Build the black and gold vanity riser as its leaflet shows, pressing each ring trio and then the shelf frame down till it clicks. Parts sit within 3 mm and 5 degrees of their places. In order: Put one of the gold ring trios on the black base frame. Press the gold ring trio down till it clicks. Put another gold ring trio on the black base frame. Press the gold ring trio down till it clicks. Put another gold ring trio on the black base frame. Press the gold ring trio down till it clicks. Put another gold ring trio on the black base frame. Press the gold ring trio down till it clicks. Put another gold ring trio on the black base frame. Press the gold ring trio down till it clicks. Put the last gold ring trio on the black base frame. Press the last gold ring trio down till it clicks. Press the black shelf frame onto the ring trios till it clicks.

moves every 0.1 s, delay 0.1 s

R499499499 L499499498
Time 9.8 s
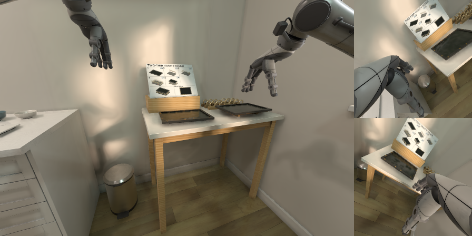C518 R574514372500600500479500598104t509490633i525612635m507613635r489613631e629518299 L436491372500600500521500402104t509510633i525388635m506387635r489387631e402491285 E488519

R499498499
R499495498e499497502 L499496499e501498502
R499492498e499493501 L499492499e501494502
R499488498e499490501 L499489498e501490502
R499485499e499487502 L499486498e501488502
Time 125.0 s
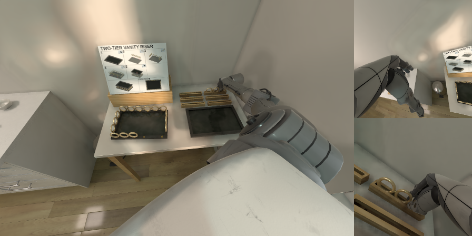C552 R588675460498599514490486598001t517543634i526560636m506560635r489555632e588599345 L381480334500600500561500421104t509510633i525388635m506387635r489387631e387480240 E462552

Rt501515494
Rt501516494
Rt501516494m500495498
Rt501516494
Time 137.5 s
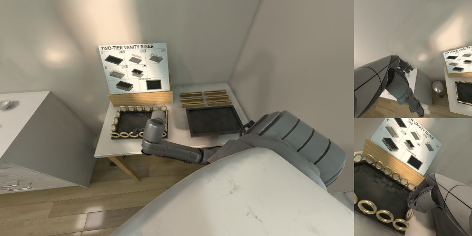C552 R474652359497597523501477597000t518545634i525555636m506554635r489554632e555643302 L381480334500600500561500421104t509510633i525388635m506387635r489387631e388480241 E462552

R530490521t501512496e523493509
R520492513t501507498i498495498m500498499e515495506
R510496505t500502499i499498499m500500499e507497503
Rt500501499i500498499e502499502
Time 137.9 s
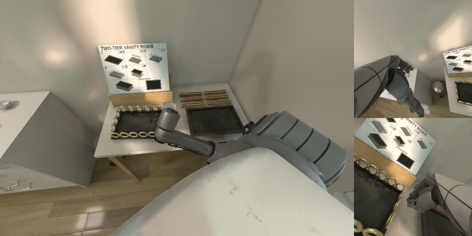C552 R488647369497597523501477597000t518546634i525555636m507554635r489555632e565640305 L381480335500600500561500421104t509510633i525388635m507387635r489387631e388480241 E462552

R501499499t500502499
Rt501504499m500499500
B500500499
B498501490
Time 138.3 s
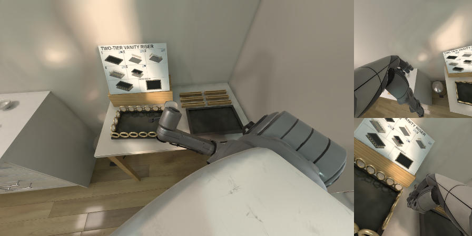C552 R489646370497597524501476597000t518545634i525555635m507554635r489555632e566640306 L381480334500600500561500421104t509510633i525388635m506387635r489387631e388480241 E462552

B494504473
B489506455
B486508443
B486508440
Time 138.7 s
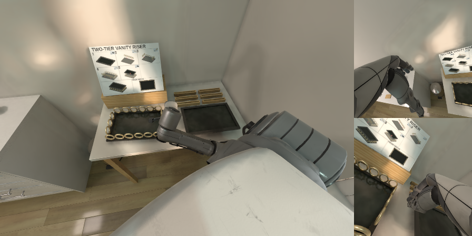C552 R490646369498597523501477597000t518545634i525556636m507554635r489555632e567640305 L381481334500600500561499421104t509510633i525388635m506387635r489387631e389480240 E462552

B487508444
Ri499497499 B490506455
B494504472
hold
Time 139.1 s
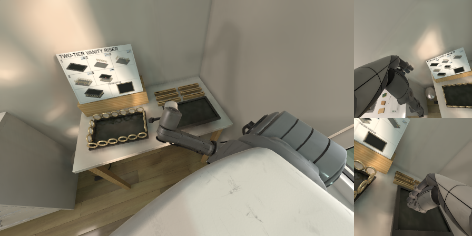C552 R489646370497597524501476597000t518545634i525556636m507554635r489555632e565640306 L381480335500600500561500421104t509510633i525388635m507387635r489387631e387480242 E462552

hold
hold
hold
hold
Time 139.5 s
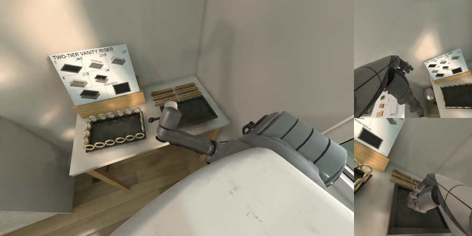C552 R489646370498597523501477597000t518545634i525556636m507554635r489555632e566640306 L381481335500600499561499421104t509510633i525388635m506387635r489387631e388480241 E462552

hold
hold
hold
hold
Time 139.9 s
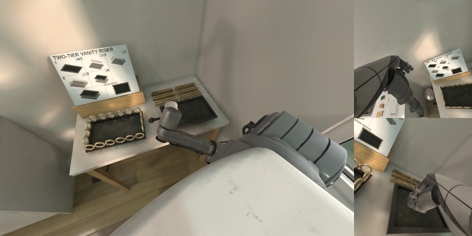C552 R489646370497597524501476597000t518545634i525556636m507554635r489555632e566640306 L381480334500600500561500421104t509510633i525388635m507387635r489387631e387480241 E462552

Li499500500m500505500r500501500
Li496500500m499530495r499519501
L502498497i494500500m499557473r499551488
Li493500500m500554455r500565456
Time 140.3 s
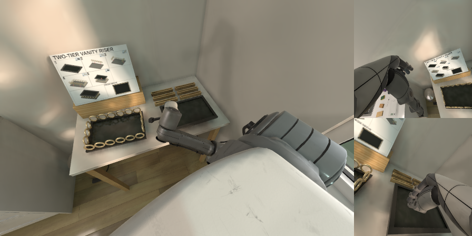C552 R489646370498597524501476597000t518545634i525556636m507554635r489555632e566640306 L381480334500600500561500421101t509510633i523387635m506399635r488392632e388480241 E462552

Lm501530454r501544446
Lm501509474r502516460
hold
Lm500500497r501501493
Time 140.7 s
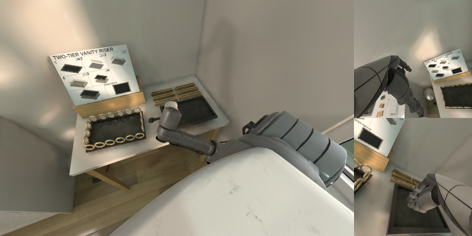C552 R489646370498597524501476597000t518545634i525556636m507554635r489555632e566640306 L381480334500600500561500421073t509510633i517388634m507453584r489457579e388480241 E462552

Lm500500498r500499496
Rt500500499i500502501m500498499
Rt498486503i502517504m499491489r500495495
Rt495471503i499537503m498486470r500484476
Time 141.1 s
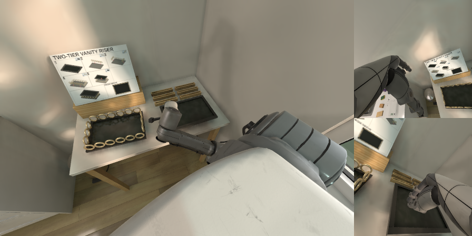C552 R489646370498597524501476597000t518545634i525556636m507554635r489555632e566640306 L381480334500600500561500421073t509510633i516388634m507453581r490457572e388480241 E462552

Rt493458501i492548498m499492456r501484455
Rt494462497i493532496m501502460r501494453
Rt496473495i494521495m501507477r500505468
Ri496509497m501504492
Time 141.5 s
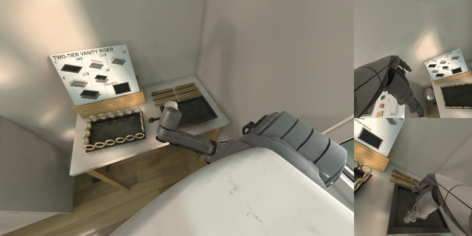C552 R489646370498597524501476597054t511503636i520603637m506543588r490537586e566640306 L381480334500600500561500421073t509510633i516388634m507453580r489456572e388480241 E462552

Rr500503495
hold
R504500502500501500500t501506501i500492501 L503504499500501500500t501495501i500508502
R509501508499503500500t501510501i500489501 L507511500500504500500t502491501i500512502
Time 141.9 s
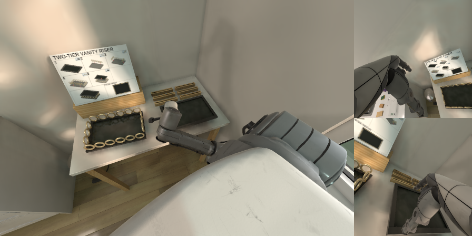C552 R489646370498597524501476597073t509490633i516612634m507547580r489543572e566640306 L381480334500600500561500421073t509510633i516388634m507453580r489456572e388480241 E462552

R518502517498506501500t502512501i500488501 L514522502500507500500t502489501i500513501
R526503526497509501500t502511500i500490499 L521533505500510500500t502490500i500511499
R533505533497510501500t502510497i500490496e509494510 L526542507500512500500t502491499i500509496
R536506537497511501500t502510493i500490492e510492512 L528545507500514499500t502491495i500509492
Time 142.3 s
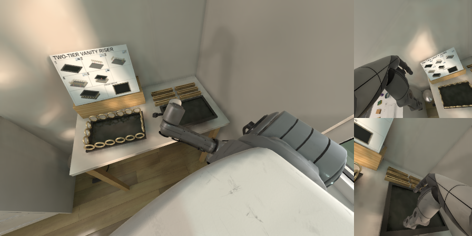C552 R496648377498598521509479597053t511504634i516597635m507547580r490543571e568639307 L386489336499600500554500416053t511498634i517404636m507453580r489456572e383484240 E462552

R538506538497512501500t503510490i500490490e507492513 L529547507500515499500t502491492i499509490
R537505537497513501500t502510491i500490492e504493513 L529547507500515499500t502491490i500509492
R537505537497513501500t502510495i501491496e502493515 L529547507500515499500t502490493i500509496
R537505538496513501500t501508498i500496499e501492517 L529546507500515499500t502490496i501504499
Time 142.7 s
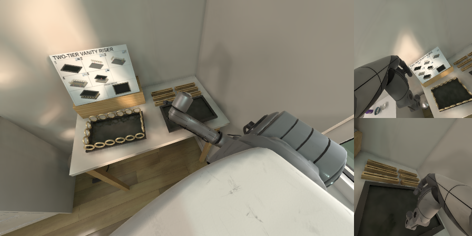C552 R509650390500599516523485596034t514516625i516584626m507547580r490543571e572636311 L396506339499600500538500407036t513487628i516415626m507453580r489456572e376493239 E462552

R538505538496512500500t501506500i501496500e500491518 L529547507500515499500t501492499i500504500
R538505538497512500500t500502501i500499500e499490519 L529547508500514499500i501504500
R537506537497513501500t499498503i501494499m500500499r500500499e498489520 L528547507501514499500t499504503i501504499m500500499r500500499
R537505538497513501500t499494499i500499500m501500500r500501500 L529548507501515499500t499494499i502513495m500500497r500500497
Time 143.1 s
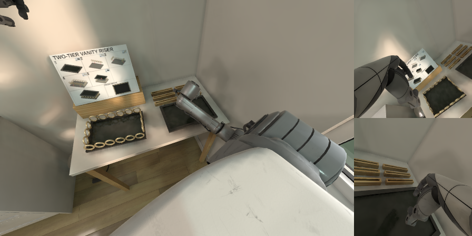C552 R527654409501600509542492590021t515525623i517577623m507547580r490543571e573632318 L410528343499600499515500401021t515475623i517423624m507453580r489456572e372502242 E462552

R537504538497512500500t500498499i500499501m501500500 L528547507500515499500t500503499i500501500m501500500r500500499e496525515
R537505537497512500500t501503498m500500501r500500501 L528547507500514499500t500501498m500500501r500500501
R534508534498511500500t501508498i501495498m499500499r500500499 L528547507500514499500t500500499
R527512527498509500500t501515497i502487495m499500497r500500497 L528547507500515499500t501497500
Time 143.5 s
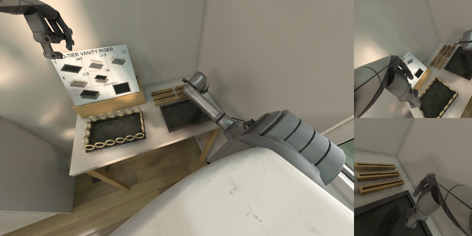C552 R543657425500600503558498581022t515523622i517575624m507547580r490544571e571627327 L422548347499600500494500400020t515477622i518427623m507453580r489456571e370512248 E462552

R519517518499507500500t500501500i500501500m499500500r499500500 L528547506501515500500
R511520510500504500500m500500501r500500501 L528548506501514500500
R505521503 L528547506500514499500e506530521
R501519500 L528546506500514499500e508530521
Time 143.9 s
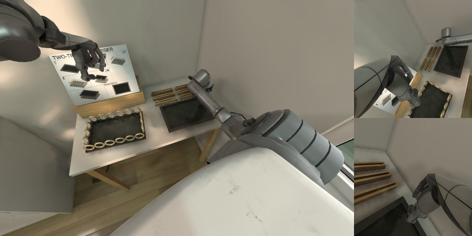C552 R551664433500600499566501575015t516529621i518572623m506547579r489544571e568624332 L434569351499600500473500404018t516474622i518426623m507453580r489456571e371525256 E462552

R500514499 L528546506501515500500e510530521
L528547507501515500500
R499500498 L527547508501514499500
L527547507501514499500
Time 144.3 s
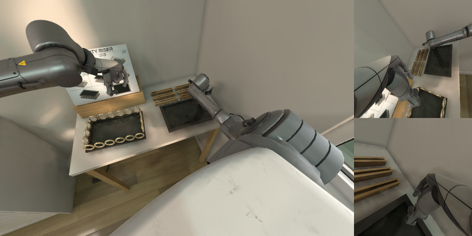C552 R552670434500600500566500575018t516526622i518575623m507547580r490544571e567625331 L445588354499600500453499412018t516474622i518426623m507453580r489456572e375536265 E462552

L527547507501514500500
L528546507500514500500
L528547507500514500500
L528546507501514500500e525527520
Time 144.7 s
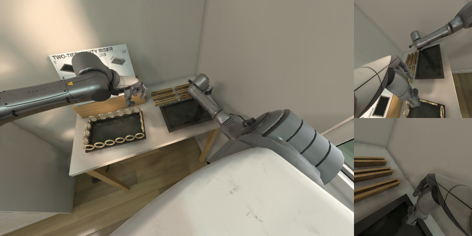C552 R551670434500600500566500575018t516526622i518575623m507547580r490544571e568625331 L457609358500600499436499423018t516474622i518426623m507453580r489456572e382550274 E462552

L528547507501514499500e527526519
L528546507501514499500
L527547507501514500500
L527546507501514500500
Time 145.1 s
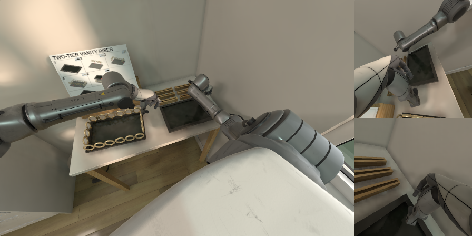C552 R551670434500600500566500575018t516526622i518575623m507547580r490544571e567625331 L469629362500600499421500438018t516474622i518426623m507453580r489456572e393561281 E462552

L528546507501514500500
L527546507501514500500
L523543506501512500500
L517537503501509500500
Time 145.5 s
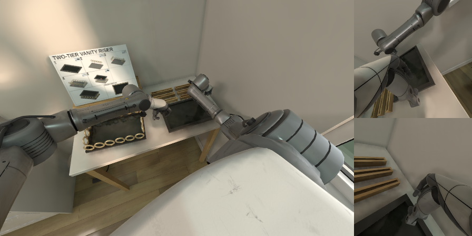C552 R551670434500600500566500575018t516526622i518575623m507547580r490544571e567625331 L481649365500600500410500456018t516474622i518426623m507453580r489456572e408574287 E462552

L511532501501505500500
L506527500501503500500
L502524499
L501521498e517510501
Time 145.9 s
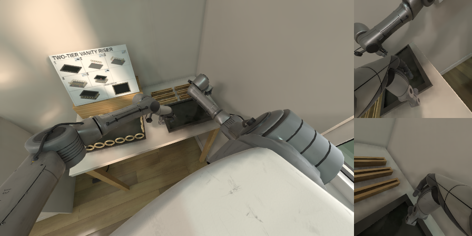C552 R551670434500600500566500575018t516526622i518575623m507547580r490544571e567625331 L486664367501600500406500465018t516474622i518426623m507453580r489456572e420585288 E462552

L500514498e512507501
L500505498
L499500498
hold
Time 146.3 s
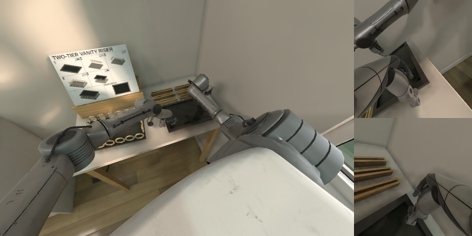C552 R551670434500600500566500575018t516526622i518575623m507547580r490544571e567625331 L486671367500600500406501465018t516474622i518426623m507453580r489456572e424588288 E462552

hold
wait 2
L500498496
R499498498 L500497496
hold
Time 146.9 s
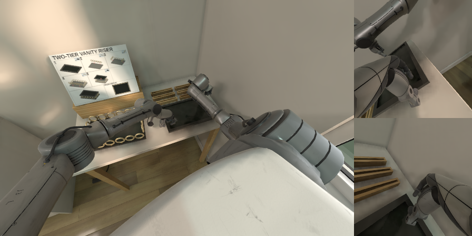C552 R551670434500600500566500575018t516526622i518575623m507547580r490544571e567625331 L486670367500600500406500465018t516474622i518426623m507453580r489456572e424588288 E462552

hold
hold
R501504499 L500504498
R502509499 L500509498
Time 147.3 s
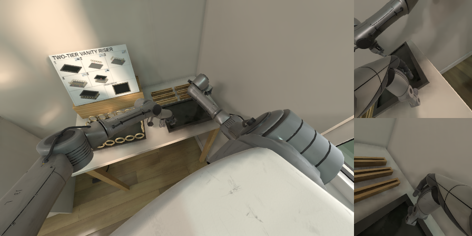C552 R551670434500600500566500575018t516526622i518575623m507547580r490544571e567625331 L486670367500600500406500465018t516474622i518426623m507453580r489456572e423588288 E462552

R502511499 L500512497
R501510499 L500510498
R500508498 L500508498
R499505498 L500505498
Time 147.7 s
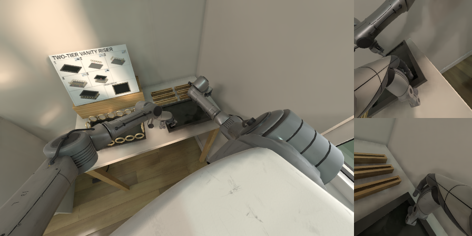C552 R552675434500600500566500575018t516526622i518575623m507547580r490544571e566626330 L486675367500600500406500465018t516474622i518426623m507453580r489456572e426591287 E462552

Rt500500501e499498503 L499504497500500501500
R500503499 Li499498502
Rt500499502
Rt500500502i500499500 Lt500498500i499499502
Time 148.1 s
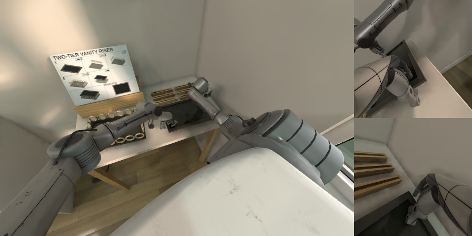C552 R551676434500600500566500575017t516527621i518575623m507547580r490544571e566626332 L487676368501600501406501465018t516474622i518426622m507453580r489456572e428591288 E462552

Rt500503501i500495500 Lt501495500i500503502
Lt501495500
Rt500504501i500495500 Lt501495500
Ri501495500 Lt501495500i500504501
